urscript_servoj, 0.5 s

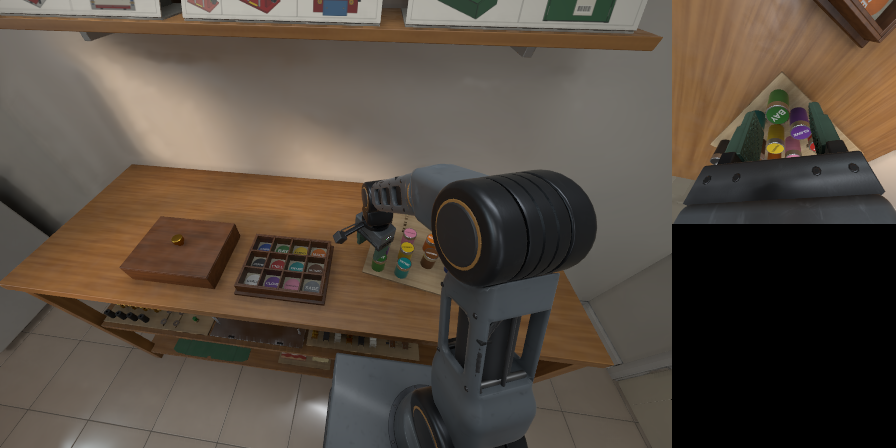R joints -19 19 114 0 47 -115, 446 131 1002, 0 0 -100, 72 69 0, 57. Torso joints 543. Base. Camera 17 176 1569, 66 8 -75, 13 -99 0
servoj([-0.3268, 0.3325, 1.9840, 0.0023, 0.8259, -2.0102])
rq_move(100)
set_torso([0.543])
set_base([0.000, 0.000, 0.0000])

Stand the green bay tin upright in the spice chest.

servoj([-0.2480, 0.3786, 2.0169, 0.0021, 0.7470, -2.0204])
set_base([0.000, 0.000, 0.0002])
